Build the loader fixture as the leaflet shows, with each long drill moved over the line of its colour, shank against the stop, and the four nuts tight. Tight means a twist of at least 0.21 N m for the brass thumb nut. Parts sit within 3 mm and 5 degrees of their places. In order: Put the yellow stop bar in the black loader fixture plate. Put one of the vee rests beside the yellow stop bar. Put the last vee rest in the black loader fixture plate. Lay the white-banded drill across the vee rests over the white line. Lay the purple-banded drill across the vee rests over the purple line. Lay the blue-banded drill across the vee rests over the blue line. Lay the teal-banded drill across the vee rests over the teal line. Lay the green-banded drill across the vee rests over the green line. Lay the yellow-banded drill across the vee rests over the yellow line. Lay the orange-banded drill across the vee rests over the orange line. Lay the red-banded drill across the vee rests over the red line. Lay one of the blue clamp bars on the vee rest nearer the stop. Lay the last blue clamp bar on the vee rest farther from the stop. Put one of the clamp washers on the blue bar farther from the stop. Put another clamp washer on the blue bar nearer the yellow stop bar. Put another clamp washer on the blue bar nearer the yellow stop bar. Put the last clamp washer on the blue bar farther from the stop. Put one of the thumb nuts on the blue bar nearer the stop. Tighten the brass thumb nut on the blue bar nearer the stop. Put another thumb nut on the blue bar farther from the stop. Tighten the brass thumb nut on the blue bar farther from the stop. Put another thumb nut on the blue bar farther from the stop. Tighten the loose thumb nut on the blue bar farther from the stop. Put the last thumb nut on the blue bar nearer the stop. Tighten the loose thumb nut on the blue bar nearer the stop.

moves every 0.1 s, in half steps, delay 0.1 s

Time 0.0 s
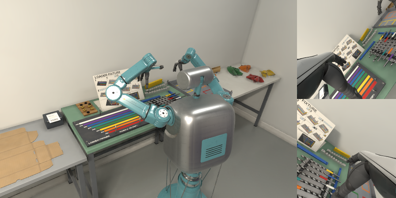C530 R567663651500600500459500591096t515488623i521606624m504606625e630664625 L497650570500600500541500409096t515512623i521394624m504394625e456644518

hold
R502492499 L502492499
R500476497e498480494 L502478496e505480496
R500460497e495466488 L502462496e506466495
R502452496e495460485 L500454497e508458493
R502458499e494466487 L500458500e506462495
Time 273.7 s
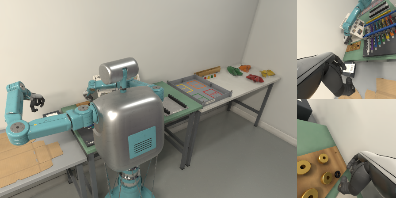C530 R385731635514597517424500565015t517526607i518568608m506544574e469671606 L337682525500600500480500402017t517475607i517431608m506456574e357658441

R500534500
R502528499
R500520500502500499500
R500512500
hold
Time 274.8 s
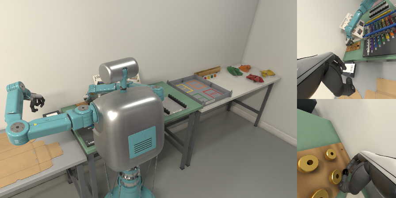C530 R385738634515597518424500565010t517529607i518565608m506543574e468678604 L337682525500600500480500402017t517475607i517431608m506456574e357658441

Rt500499499i500498499m500500499
Rt501501498i501497498m500500497
hold
R500490500t500503499i500497500m500500497
R500468500i500497500m500500497
R500436500m500500497
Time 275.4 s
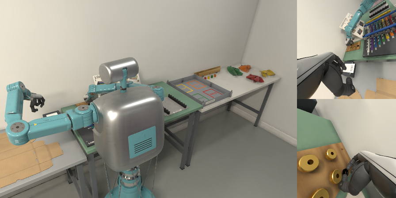C530 R385738634515597517424500565009t518530606i518563607m506544571e468677604 L337682525500600500480500402017t517475607i517431608m506456574e357658441

R502408499m500500497
R508392493500496500500t500501499
R520394480499490498500e534442534
R540416463499480498500
R559448443499468498500
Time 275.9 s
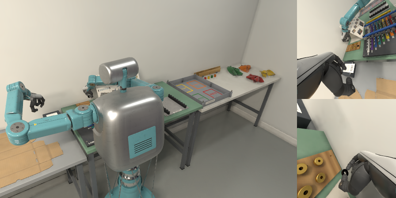C530 R386716632514597518421500562008t517530606i518563608m506544567e472666610 L337682525500600500480500402017t517475607i517431608m506456574e357658441

R573478432500462500500
R578492428499460498500t500502499e582498543
R576500426499460498500i501496498m500501499e577498534
R576502426499460498500t500503499i501495498m500501498e573500527
R576504426499460498500e568502521
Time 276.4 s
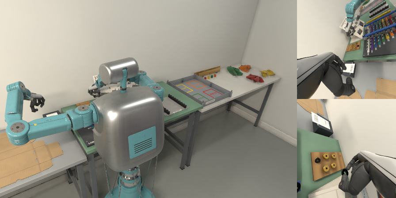C530 R404708616507597522406499534008t517530606i518563608m506544567e492663621 L337682525500600500480500402017t517475607i517431608m506456574e357658441

R576504426497460497500
R576504426497460497500m500500499
R576502426497460497500
R577502430499460498500
R577502442497460500500
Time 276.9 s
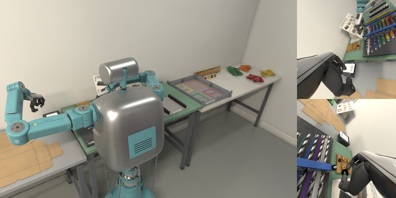C530 R423708597500597524400500499008t517530607i518563608m506545565e509664625 L337682525500600500480500402017t517475607i517431608m506456574e357658441

R575502459497460500500e575494501
R573502477499460498500 L500500500
R573502495499460498500
R571502512497460497500
R570502529497460497500
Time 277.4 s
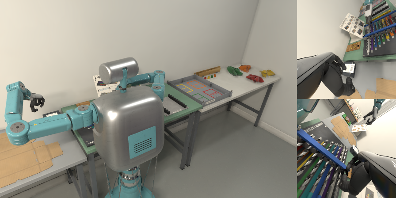C530 R442708588491597522407500464008t517530607i518563608m506544565e530663625 L337682525500600500480500402017t517475607i517431608m506456574e357658441

R568502545499460498500
R567502550499460498500
R567502547499460498500
R567506537499460498500
R569508525500460500500
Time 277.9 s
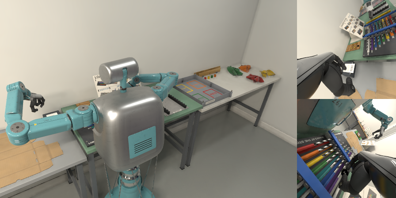C530 R460709598485597517425501433008t517530607i518563608m506544565e553663618 L337682525500600500480500402017t517475607i517431608m506456574e357658441

R570512511500460500500
R567514498499462498500
R557514490499468498500
R542510490499478498500
R525506492500486497500t500502499i500496499
